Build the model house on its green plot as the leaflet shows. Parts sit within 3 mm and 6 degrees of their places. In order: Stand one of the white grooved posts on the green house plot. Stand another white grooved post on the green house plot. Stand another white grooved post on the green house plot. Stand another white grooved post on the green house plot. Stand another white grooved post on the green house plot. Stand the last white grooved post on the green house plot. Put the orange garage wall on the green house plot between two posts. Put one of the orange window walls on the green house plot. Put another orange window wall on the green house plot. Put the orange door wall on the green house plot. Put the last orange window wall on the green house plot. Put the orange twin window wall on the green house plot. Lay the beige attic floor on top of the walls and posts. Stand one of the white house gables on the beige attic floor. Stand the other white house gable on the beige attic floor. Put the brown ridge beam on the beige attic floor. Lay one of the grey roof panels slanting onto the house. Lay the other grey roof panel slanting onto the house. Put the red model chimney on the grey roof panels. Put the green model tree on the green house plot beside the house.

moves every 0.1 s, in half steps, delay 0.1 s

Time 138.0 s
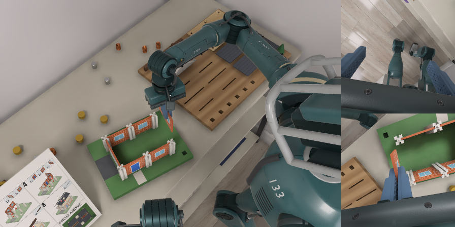C557 R497737400507599488411501455003e549696457 L494716300500600500518500598110e506681229

R493526491500492502500
hold
hold
R500500500
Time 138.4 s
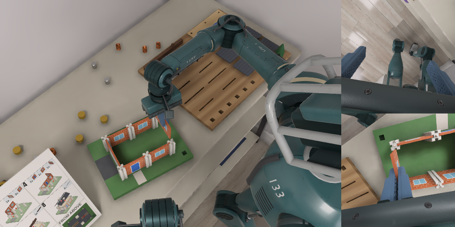C557 R496741398507599489413501450003e545698455 L494717300500600500518500598110e506681229

hold
R500502500
R500506500
R500508500
R500508500
R502506500
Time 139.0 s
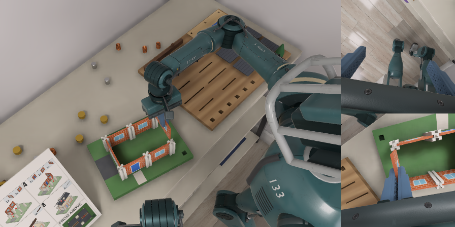C557 R496743398507599489413501450003e545699455 L494717300500600500518500598110e506681229

R502508500
R500508498
R500506498
R502506498
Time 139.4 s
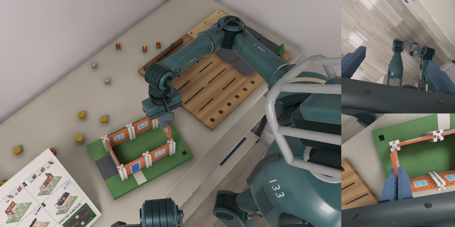C557 R496744397507599489413501450003e545700455 L494717301500600500518500598110e506681229

R502506498
R500508500498500498500
R498508504494500497500
R497508506492500497500
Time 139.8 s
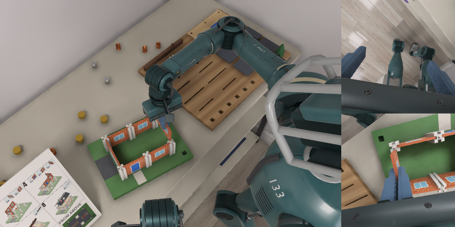C557 R496746397508599488413501450003e546700455 L494717300500600500518500598110e506681229

hold
hold
hold
R500512500
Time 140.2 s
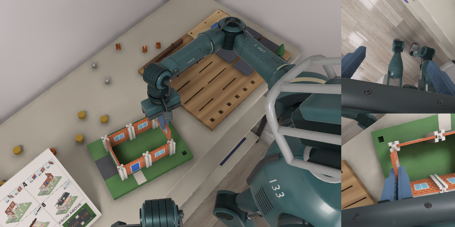C557 R496746398509598485413500450003e546701455 L494717300500600500518500598110e506681229

R502524500500500498500
R502540500
R500548500
R500554500
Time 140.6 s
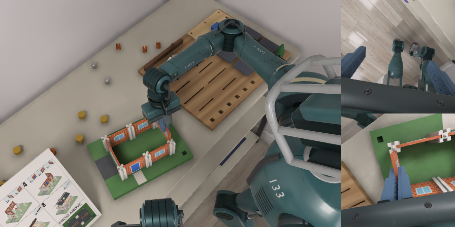C557 R496752398510598485413501450003e546703455 L494717300500600500518500598110e506681229

R500550500
R500538500
R500524500
R500512500
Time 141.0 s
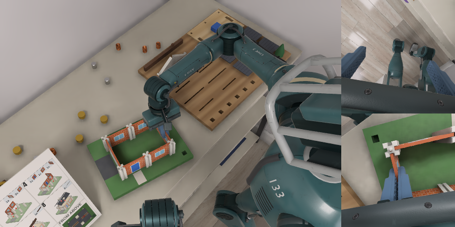C557 R496762398510598485413501450003e547707455 L494717301500600500518500598110e506681229

R500506500500500500515
hold
hold
R500500500
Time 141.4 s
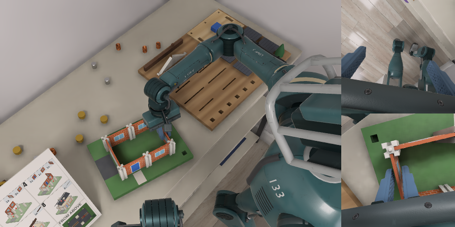C557 R496763398510598485413501450018e547707455 L494717301500600500518500598110e506681229

R500498500
R500484500
R500466504500500500525
R505442516502506502500
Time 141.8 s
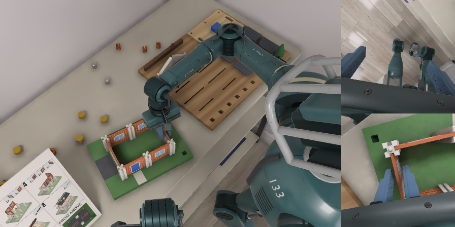C557 R496761398510598485413501450018e547707455 L494717301500600500518500598110e506681229

R513430535504512502500
R525446566506520502500
R533474590508524501500e571470536
R539496603510528501500e583478535
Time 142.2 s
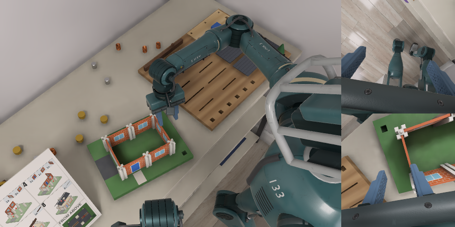C557 R501749410506599488408501462043e557700461 L494717300500600500518500598110e506681229

R539506605510528501500
R539512605508528501500
R539512605508528501500
R541512605510528501500
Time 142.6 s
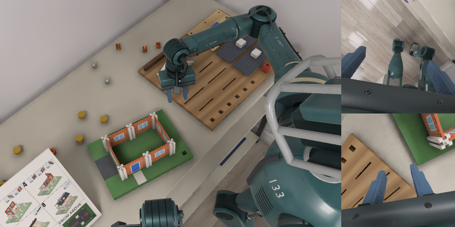C557 R509751432503600493402502482043e575698466 L494717301500600500518500598110e506681229

R541512605510526501500
R541512605510526499500
R541512605510528499500
R541512605510528499500
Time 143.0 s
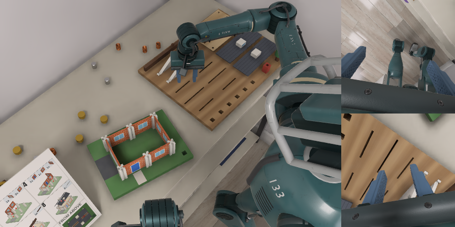C557 R516753451502600499400502499043e586696467 L494717300500600500518500598110e506681229

R541510605510528499500
R541510605510526499500
R543512605510526497500
R543512603510528497500
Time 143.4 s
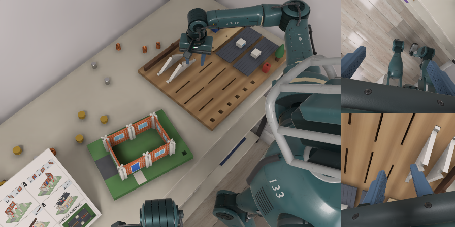C557 R524755473503600505402502519043e596694467 L494717300500600500518500598110e506681229

R543510603512528497500
R543510603512528497500
R541510603510528497500
R543512603510526495500
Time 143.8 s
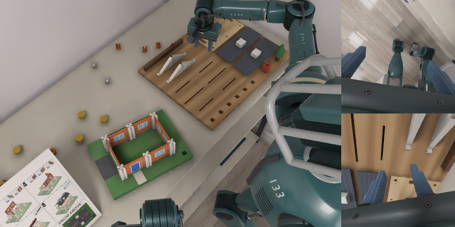C557 R534758498507599511409502541043e599693466 L494717300500600500518500598110e506681229

R543510603510526495500
R543510603510528495500
R540512601510528497500
R540514599510526497500
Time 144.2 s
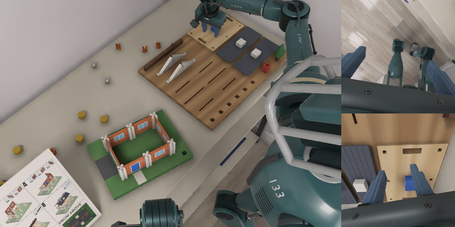C557 R542760517513598515418502557043e596694467 L494717300500600500518500598110e506681229

R538516591510524495500
R527520566508518495500e454512502
R515520539504512498500
R503510518
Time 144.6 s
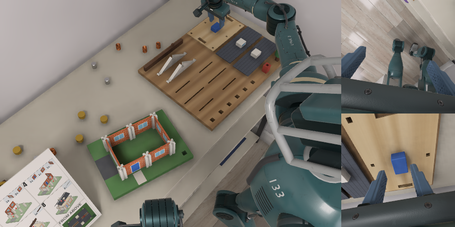C557 R549764534518597517428501569043e587698467 L494716301500600500518500598110e506681229

hold
hold
R500500500502500500500
hold
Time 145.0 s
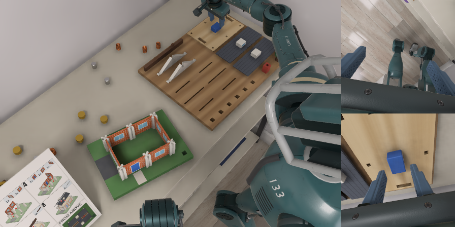C557 R549765535518597518429501570043e584699467 L494717300500600500518500598110e506681229

hold
R500510498
R500522498
R500532498
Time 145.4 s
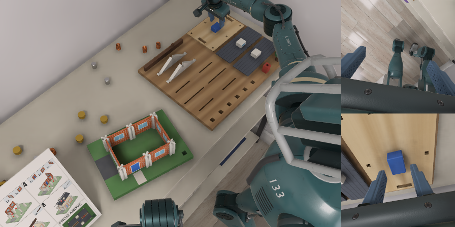C557 R549766535518597518429500570043e584699467 L494717300500600500518500598110e506681229

R500534500
R500526500
R500514500
hold
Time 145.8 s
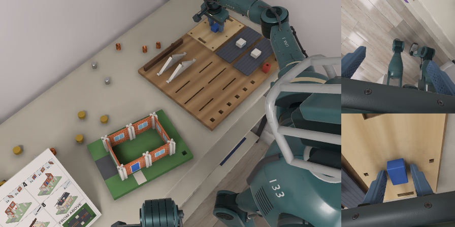C557 R549772535518597518429500570043e583701467 L494717301500600500518500598110e506681229

hold
R500500500500500500460
R500500500500500500460
R500500500500500500460
R500500500500500500466
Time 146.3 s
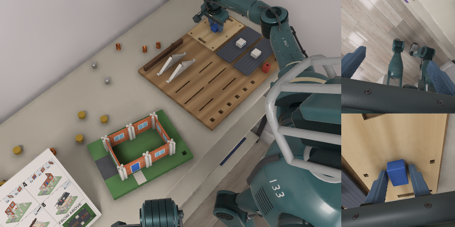C557 R549772535518597518429500570034e583701467 L494717300500600500518500598110e506681229

hold
hold
R500498500
R500484500
R496466496
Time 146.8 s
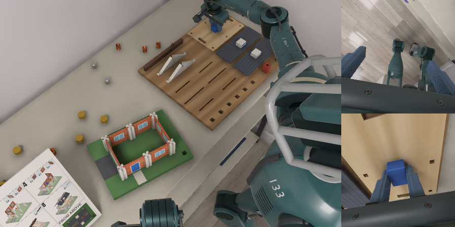C557 R549772535518597518429500570027e583701467 L494717301500600500518500598110e506681229

R482446473500502500500
R464438447500504500500
R448448426500506500500
R439464413500506500500
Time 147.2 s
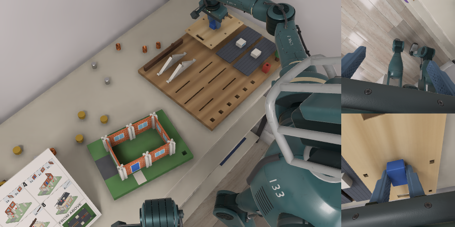C557 R545763529518597518429500571027e587697467 L494717301500600500518500598110e506681229

R436476407498506500500
R436480407498506500500
R434482407
R434482405500504500500
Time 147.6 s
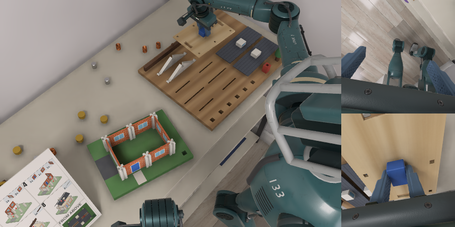C557 R533756511519597517433500574027e588696467 L494717301500600500518500598110e506681229

R434482405498506500500
R436482405498506500500
R434482405498506500500e452498498
R434482405500506500500e447496494
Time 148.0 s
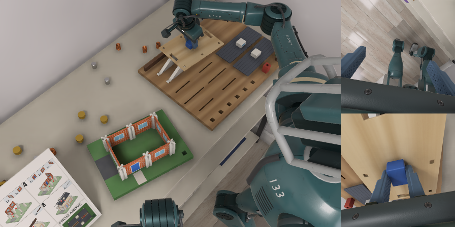C557 R519753491520597516435500576027e581697467 L494717301500600500518500598110e506681229

R434482405500506500500e441500491
R436486405e439508487
R436486405498504500500
R436488405500506500500
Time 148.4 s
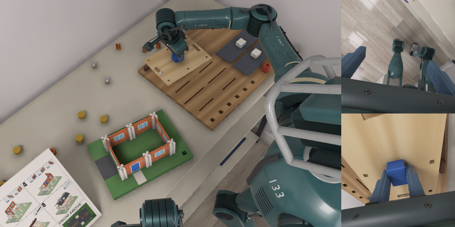C557 R506749471521597516438500579027e569697465 L494716301500600500518500598110e506681229

R436488405500506500500
R436488405500506500500
R436488405498506500500e425484464
R434490405e422468458
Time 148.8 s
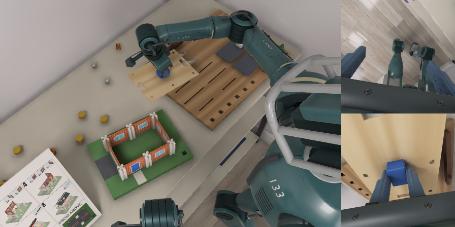C557 R493747451522596515442501581027e553699459 L494717300500600500518500598110e506681229

R434490407500504500500e422464452
R436490407500506500500e423472444 Le500502500
R436490405500506502500e425482436
R436492405500506502500
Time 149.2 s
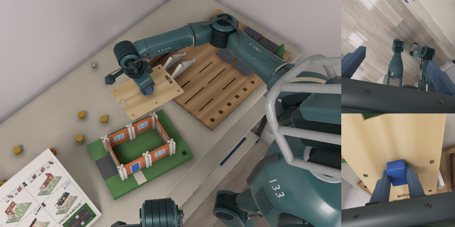C557 R479745431523596514445501583027e537693449 L494717300500600500518500598110e506681229

R436494405
R438496405500504500500
R440506409500506500500
R445516416
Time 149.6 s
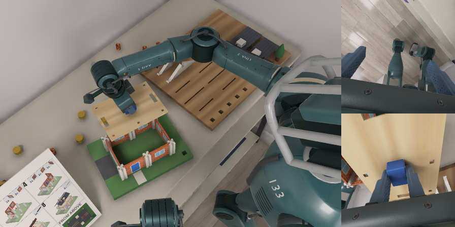C557 R466743411523596513448501585027e522692432 L494716301500600500518500598110e506682229

R461526443500502502500
R480530472500502502500
R493520493
hold
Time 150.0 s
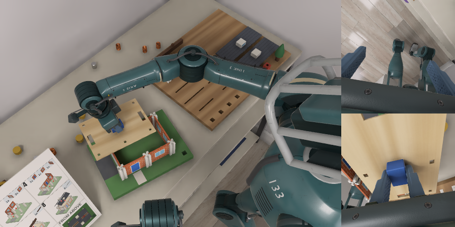C557 R457748398523597512450501587027e515694418 L494717300500600500518500598110e506682229

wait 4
R500498502
hold
hold
hold
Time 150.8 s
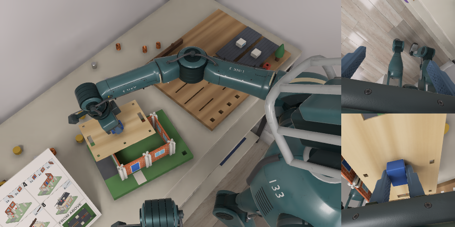C557 R457749398523597512450501587027e515694418 L494717301500600500518500598110e506682229

R512500495
R525500488
R545500480
R558500473500500498500
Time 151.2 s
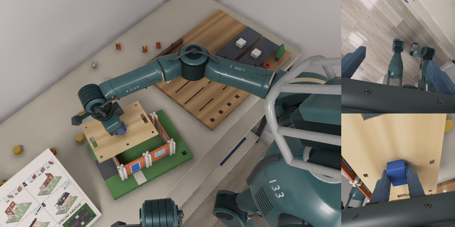C557 R462749396522597512450500587027e517695423 L494717301500600500518500598110e506682229

R562500473e519494539
R556500475e517484533
R539504483e512490521
R521510490e505500510
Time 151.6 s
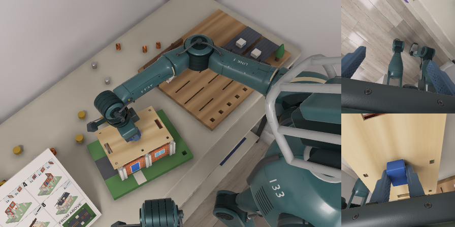C557 R473749391523597513450500587027e520693429 L494716300500600500518500598110e506681229

R508512497e502504504
R502508500
R500506500
R500508500
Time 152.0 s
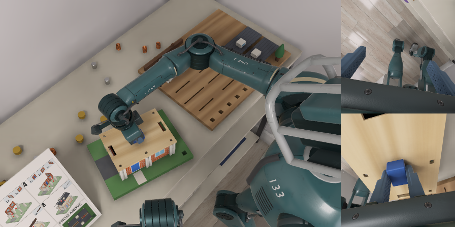C557 R475751391524596512450501587027e520694430 L494717300500600500518500598110e506681229

R498508500
R500508500
R500504500
hold
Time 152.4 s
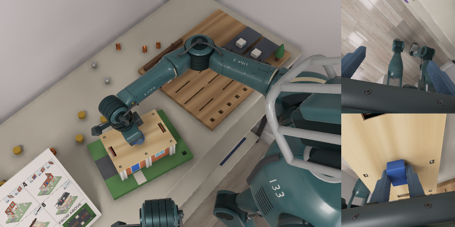C557 R475753391524596513450501587027e520694430 L494717300500600500518500598110e506681229

hold
R500500500500500500514
hold
hold
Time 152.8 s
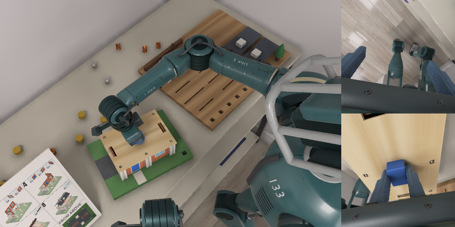C557 R475753391523596513450501587037e520694430 L494717300500600500518500598110e506681229

hold
R500492500
R500476500
R503456510498498502487
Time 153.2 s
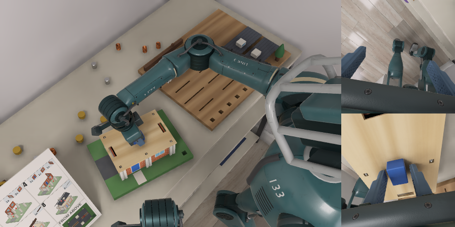C557 R475751391524596513450501587041e520693430 L494717301500600500518500598110e506681229

R510436527495496506500
R521440555493496511500
R533468580491494513500
R538496593489492515500
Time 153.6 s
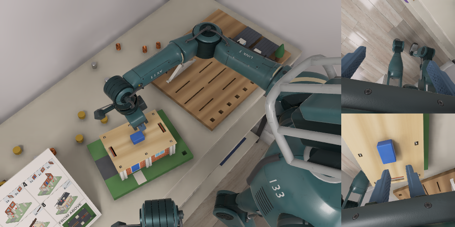C557 R478740401516598509447501585028e529689441 L494717300500600500518500598110e506681229

R540512597489490515500
R540520597489490515500
R540522597489492515500
R540522599489492515500
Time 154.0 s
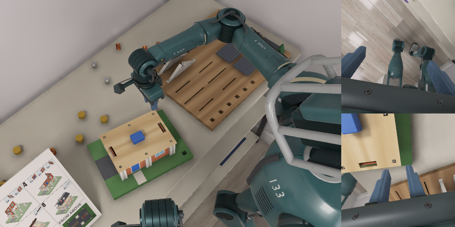C557 R486743419506600502442502582028e544691454 L494717300500600500518500598110e506681229

R540522599489492515500
R540522597489492515500
R540522597489492515500
R542524595489492513500
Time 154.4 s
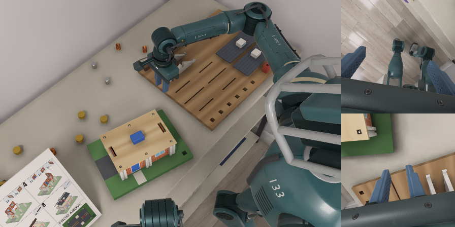C557 R494748439495600494437502578028e566694464 L494717300500600500518500598110e506681229

R542524595489492513500
R540524595489492515500
R542524597489492515500
R542526593489492513500
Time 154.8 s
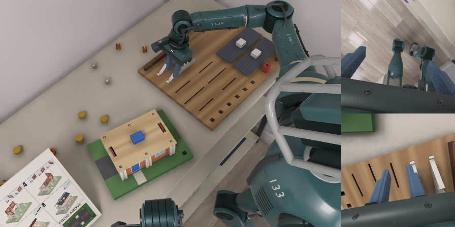C557 R502753459485598485433501574028e583695467 L494717300500600500518500598110e506681229

R539530589489492513500
R532530574491492511500
R522528548493494507500
R510520523496496504500
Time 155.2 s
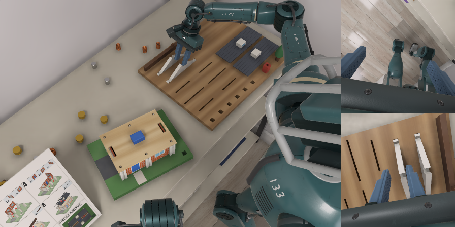C557 R510759476478594476429501570028e592695467 L494716301500600500518500598110e506681229

hold
R500502502
R500500500
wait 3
R500500498
hold
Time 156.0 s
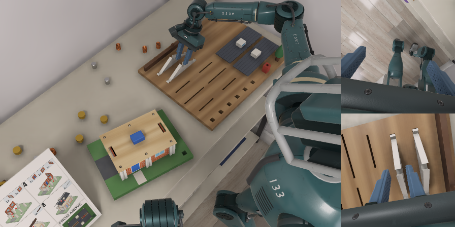C557 R510760478477594475428501570028e592695467 L494717300500600500518500598110e506681229

hold
hold
R502516500
R502534500
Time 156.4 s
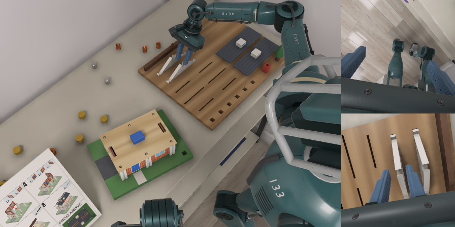C557 R510761478477594475428501570028e592695467 L494717300500600500518500598110e506681229

R502552498
R500558498
R500542498
R500522500
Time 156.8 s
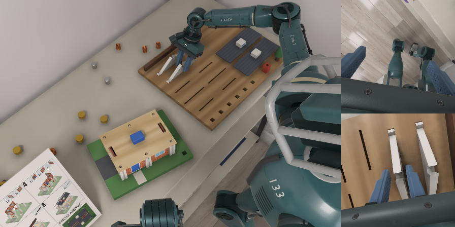C557 R511771477477594475428501570028e591697467 L494717301500600500518500598110e506681229

R500508500
hold
hold
R500500500500500500472
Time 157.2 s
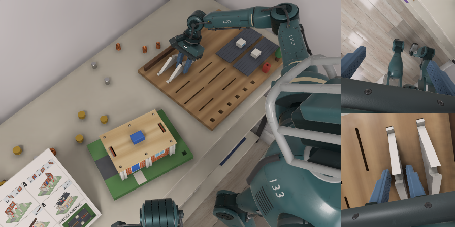C557 R511773477477594475428501570028e590697467 L494717300500600500518500598110e506681229

hold
hold
hold
hold
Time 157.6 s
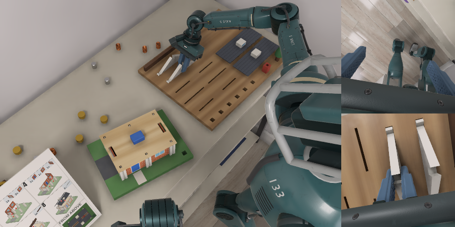C557 R510773477477594475428501570012e590697467 L494717301500600500518500598110e506681229

hold
R502498500
R502484500
R500466496
R491446483500494500500
R481434465500486500500
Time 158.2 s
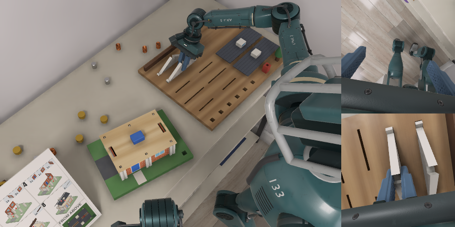C557 R510770477477594475428501570011e591697467 L494717301500600500518500598110e506681229

R465434441498476500500
R453442422498470500500e464496503
R449450412500466500500e450496502
R448452410500466500500e444492501
